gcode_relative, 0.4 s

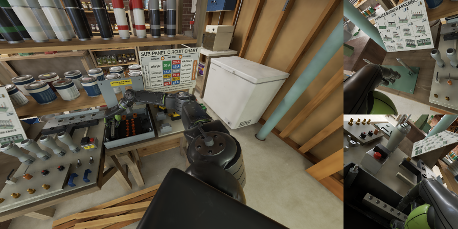R 592 -321 872, 14 19 -97, 66 71 24, 6, tips 16 32 124, 17 60 124, 7 45 62, -10 43 56, -22 41 51. L 574 137 1146, 0 0 -100, -100 0 0, 96, tips 15 12 123, 21 -106 124, 4 -106 125, -13 -107 122, -28 -104 102. Base. Head -61 40. Camera 64 -76 1356, 37 -67 -64, -88 -48 0

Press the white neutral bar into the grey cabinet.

T1 G91 G1 X-0.6 Y0.2 Z1.2 A0.0 B0.0 C0.0 S8.6
T1 M100 (thumb) 0.1 -1.0 0.1
T1 M100 (index) -0.7 2.4 0.6
